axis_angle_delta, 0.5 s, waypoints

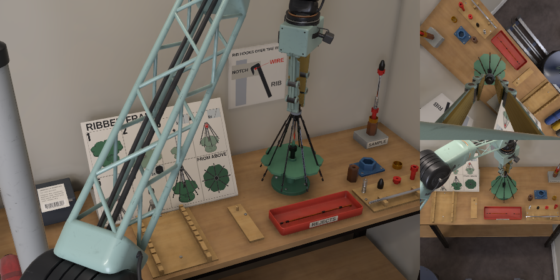R 748 669 294, 0 0 -100, -79 -62 0, 33. Camera 8 -562 1036, 31 80 -52, 93 -37 -1

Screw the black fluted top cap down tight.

position: 0.0 0.0 0.0; rotation: 0.00 0.00 1.00 22.2; gripper: 0.0
